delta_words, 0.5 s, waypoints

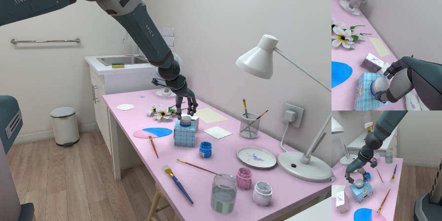R 86 340 843, 1 100 1, 72 -1 70, 50, tips 15 13 125, 21 78 125, 4 78 126. Camera 470, 0 36 93, 100 -1 0

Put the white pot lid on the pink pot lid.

R left 29 up 70 near 28 tipaway 0 open 15t500494500i500509500m500509500
